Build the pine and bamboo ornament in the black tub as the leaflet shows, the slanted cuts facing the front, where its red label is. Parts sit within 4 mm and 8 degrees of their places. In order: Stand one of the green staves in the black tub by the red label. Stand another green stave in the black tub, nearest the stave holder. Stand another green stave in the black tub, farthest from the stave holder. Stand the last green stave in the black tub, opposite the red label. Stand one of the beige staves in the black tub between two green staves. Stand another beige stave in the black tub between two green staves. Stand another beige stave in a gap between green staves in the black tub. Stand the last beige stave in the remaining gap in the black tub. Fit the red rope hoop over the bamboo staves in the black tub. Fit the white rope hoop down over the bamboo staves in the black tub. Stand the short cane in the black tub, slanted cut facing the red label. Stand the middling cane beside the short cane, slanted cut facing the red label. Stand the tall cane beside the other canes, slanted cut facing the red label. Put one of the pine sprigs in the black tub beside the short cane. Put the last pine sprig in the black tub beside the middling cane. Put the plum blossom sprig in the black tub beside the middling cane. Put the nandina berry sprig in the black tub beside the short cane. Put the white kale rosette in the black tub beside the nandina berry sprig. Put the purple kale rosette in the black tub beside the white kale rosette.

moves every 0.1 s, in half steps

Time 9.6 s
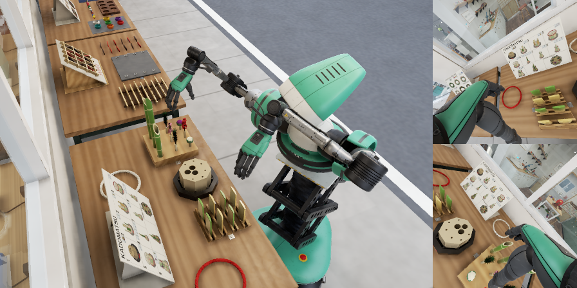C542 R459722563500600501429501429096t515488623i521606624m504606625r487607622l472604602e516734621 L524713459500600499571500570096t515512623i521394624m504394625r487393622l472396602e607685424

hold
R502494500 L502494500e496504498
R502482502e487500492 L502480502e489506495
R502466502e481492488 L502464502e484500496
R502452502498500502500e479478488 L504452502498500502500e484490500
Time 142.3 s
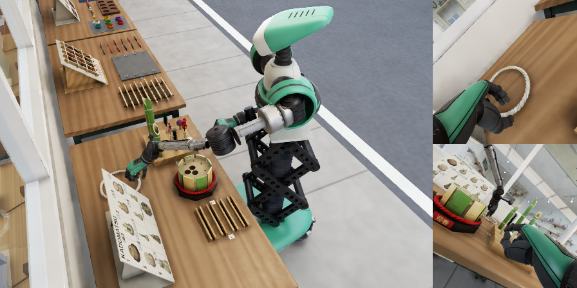C542 R495789578445581479424441471000t533578595i529610621m506540564r490537559l478538554e600746653 L406797518500600499599500516029t515475625i523432626m506432625r490459566l479461560e500712491

hold
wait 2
L502514500e497502508
L502530498
L502534498
L500528500
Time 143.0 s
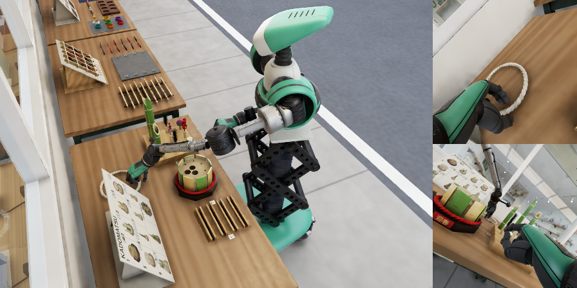C542 R495789578445581479424441471000t533578595i529610621m506540564r490537559l478538554e600746653 L406801518500600499599500516029t515475625i523432626m506432625r490459566l479461560e500714493

L500514500
L500506500
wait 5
L500498500
hold
hold
hold
Lt500494500i500506500m500504500
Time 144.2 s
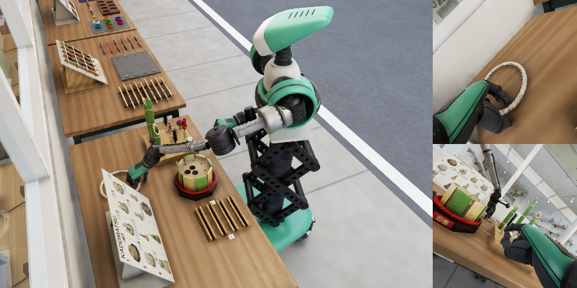C542 R495789578445581479424441471000t533578595i529610621m506540564r490537559l478538554e600746653 L406803518500600499599500516028t515475625i523432626m506432625r490459566l479461560e500716494

hold
Lt500494500i500506500m500504500
Lt500495500i500506500m500504500
Lt500495500i500506500m500504500
Lt500495500i500507500m500504501
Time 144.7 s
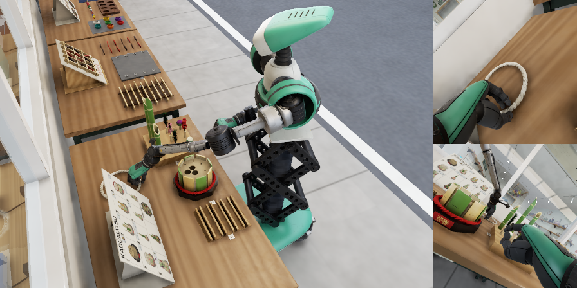C542 R495789578445581479424441471000t533578595i529610621m506540564r490537559l478538554e600746653 L406803518500600499599500516012t515466625i524441626m506439625r490459566l479461560e500716494

Lt500499499i500502499m500504500
Lt500500499i500501499m500505500
Lm501506500
Lt500498500i500502500m501500500
Lt501492498i499504499m500501498l500500499
Lt501488496i499506498m499503497r500500497l501500497
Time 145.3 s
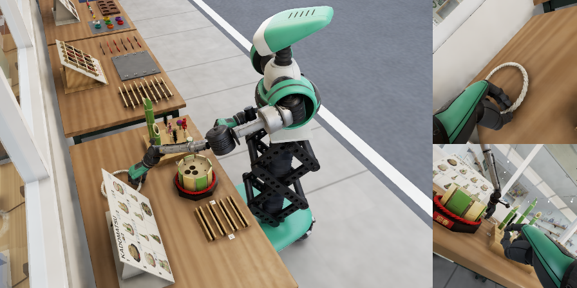C542 R495789578445581479424441471000t533578595i529610621m506540564r490537559l478538554e600746653 L406803518500600499599500516010t515468625i524442626m507443626r490459566l479461560e500716494

Lt501487496i499506498m499505498
Lr500500497l501499497
Lt501489497m500505498r500500497l501500497
Ll500500498
Lr500500497l500500498
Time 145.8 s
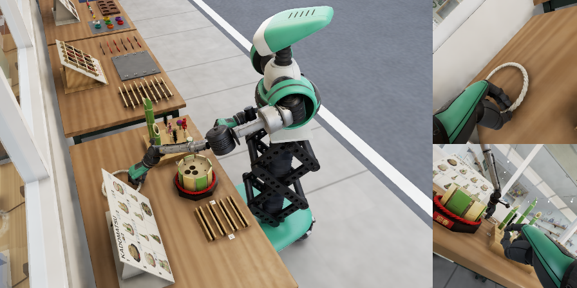C542 R495789578445581479424441471000t533578595i529610621m506540564r490537559l478538554e600746653 L406803518500600499599500516008t515465624i524443626m506443625r490460560l479461554e500716494

hold
Lr500499497l500499498
L500492502
L500478502
L500458500i498506498r499499498l500499499
L500440498
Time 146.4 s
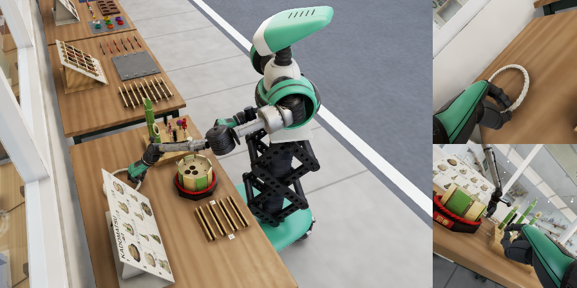C542 R495789578445581479424441471000t533578595i529610621m506540564r490537559l478538554e600746653 L406799518500600499599500516007t515465624i524443626m506443625r490459557l479460552e500713492

L500430498
L502432500e499456472
L502444500t501494499i500505499m500503499r500499501
L500462500
L500480500t501493498i499506498r500500501l500500501
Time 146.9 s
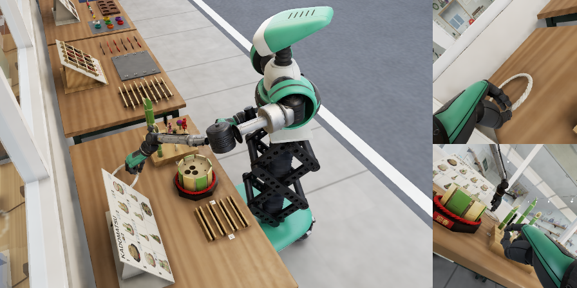C542 R495789578445581478424441471000t533578595i529610621m506540564r490537559l478538554e600746653 L406784518500600499599500516005t515464624i524444626m507443625r490458557l478459552e501704485

L500490500t501491497i499507498m499506498
Lt501489497
Lr500499499l501500499
hold
hold
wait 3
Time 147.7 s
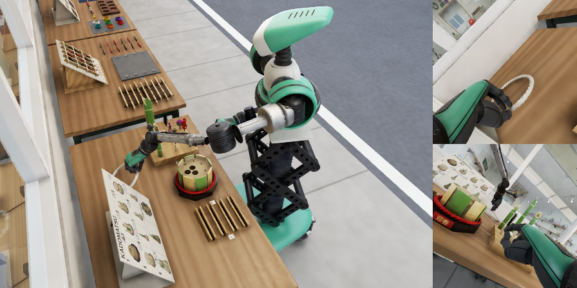C542 R495789578445581479424441471000t533578595i529610621m506540564r490537559l478538554e600746653 L406783518500600499599500516004t515463624i524445626m506444625r490457557l479459551e501704485

L500512500
L500526500
L500534502
L500532502
L500534500
